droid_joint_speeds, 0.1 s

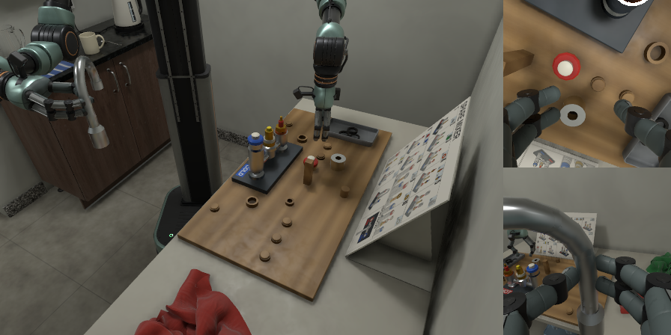R joints 30 3 74 81 -85 14, 605 -31 368, 14 97 -17, 99 -15 0, 13, tips 0 -15 144, 12 15 145, -12 14 145. L joints -19 59 99 56 -76 4, 349 494 133, 0 0 -100, -100 8 0, 51, tips 0 35 145, 12 -33 146, -12 -34 147. Torso joints 930. Base. Camera 1230 348 717, -77 -5 -64, -4 100 -3

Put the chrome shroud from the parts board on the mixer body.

[0.00, 0.00, 0.00, 0.00, 0.00, 0.00, 1.00, 0.000, 0.000, 0.000, 0.000, 0.000, 0.000, 0.000, 0.000, 0.000, 0.25, -0.21, -0.50, -0.07, 0.10, 1.27, 0.59, 0.000, 0.000, 0.000, 0.000, 0.000, 0.000, 0.000, 0.000, 0.000, 0.000, 0.000, 0.000, 0.00]
